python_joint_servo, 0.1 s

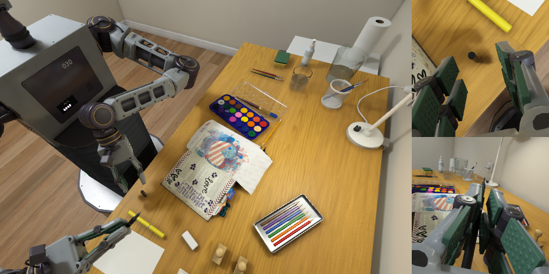R joints 3 56 6 113 -49 47 -55, 569 -265 199, 48 88 0, 87 -48 -13, 9. L joints 70 14 -74 117 -131 93 -121, 448 -138 77, 42 -29 -86, -56 -83 0, 46. Torso joints 146. Camera 806 -238 690, -31 48 -82, 87 49 -5
right.servo_j([0.051, 0.977, 0.102, 1.978, -0.849, 0.828, -0.966])
right.gripper.move(0.009)
left.servo_j([1.221, 0.248, -1.291, 2.049, -2.281, 1.623, -2.110])
left.gripper.move(0.046)
torso.move(0.146)

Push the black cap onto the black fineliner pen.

right.gripper.move(0.000)
left.servo_j([1.221, 0.246, -1.292, 2.041, -2.281, 1.619, -2.114])
